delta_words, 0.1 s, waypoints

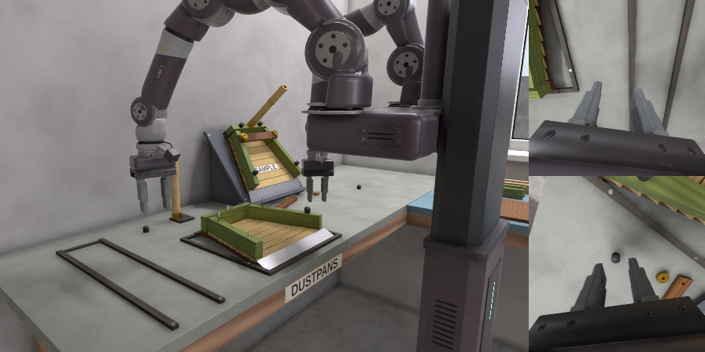R 167 308 1152, 1 100 -1, -100 0 -6, 35. L -262 248 857, 0 100 1, -82 0 -58, 44. Base. Camera 388, 0 20 98, 100 0 0

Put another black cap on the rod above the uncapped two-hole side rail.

R right 4 down 4 away 8 tipaway 0 L right 0 B500500500
